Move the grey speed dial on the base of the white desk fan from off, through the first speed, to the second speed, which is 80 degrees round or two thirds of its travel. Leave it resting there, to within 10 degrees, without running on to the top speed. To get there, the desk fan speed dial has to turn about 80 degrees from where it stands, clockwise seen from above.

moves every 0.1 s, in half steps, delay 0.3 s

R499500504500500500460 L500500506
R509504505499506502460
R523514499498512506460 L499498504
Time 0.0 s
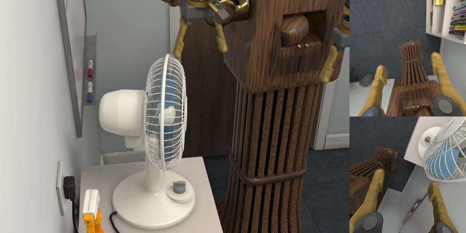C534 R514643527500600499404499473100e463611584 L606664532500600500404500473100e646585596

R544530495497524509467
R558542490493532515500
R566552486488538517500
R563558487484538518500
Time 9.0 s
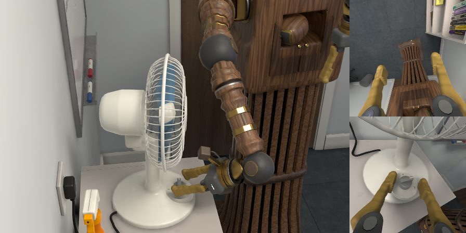C534 R503714490420550533538500593051e525643536 L606664532500600500404500473100e646585596

R530456523
R510476514
hold
hold
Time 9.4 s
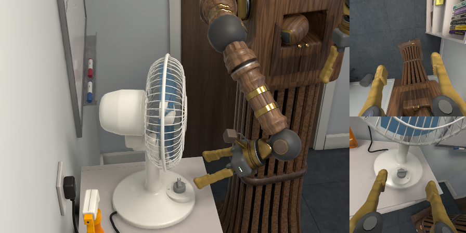C534 R516703492416550520523500597092e529629537 L606664532500600500404500473100e646585596

hold
hold
hold
hold
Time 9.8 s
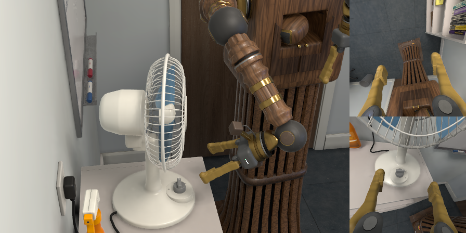C534 R517700493415550518520499598100e529626538 L606664532500600500404500473100e646585596

hold
hold
hold
hold
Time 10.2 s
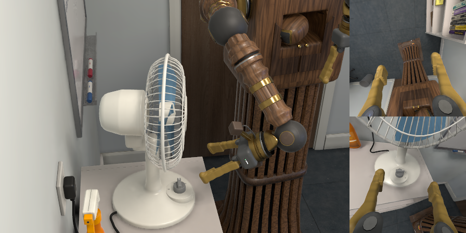C534 R517700493415550518521499598100e529626538 L606664532500600500404500473100e646585596

hold
hold
hold
hold
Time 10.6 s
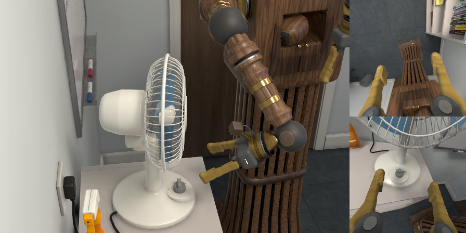C534 R517700493415550518521499598100e529626538 L606664532500600500404500473100e646585596

hold
hold
hold
hold
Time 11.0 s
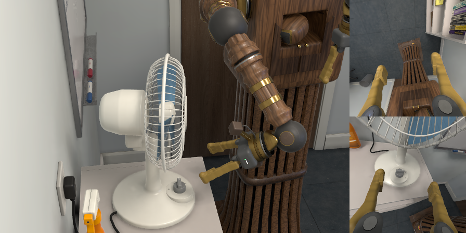C534 R517700493415550518521499598100e529626538 L606664532500600500404500473100e646585596

hold
hold
hold
hold
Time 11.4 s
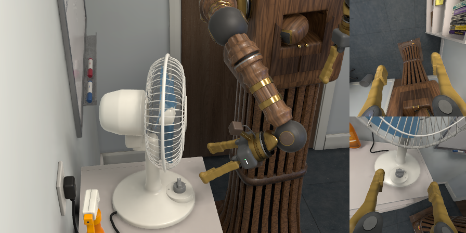C534 R517700493415550518521499598100e529626538 L606664532500600500404500473100e646585596

hold
hold
hold
hold
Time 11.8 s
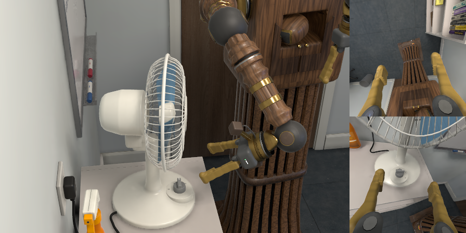C534 R517700493415550518521499598100e529626538 L606664532500600500404500473100e646585596

hold
hold
hold
hold
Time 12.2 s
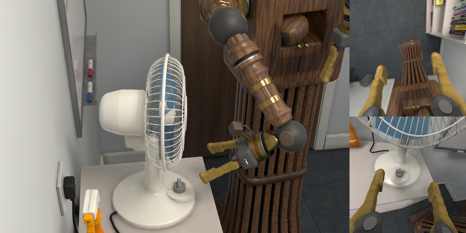C534 R517700493415550518521499598100e529626538 L606664532500600500404500473100e646585596

hold
hold
hold
hold
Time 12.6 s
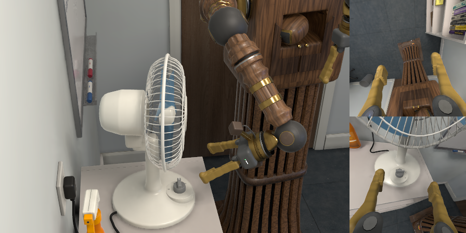C534 R517700493415550518521499598100e529626538 L606664532500600500404500473100e646585596

done
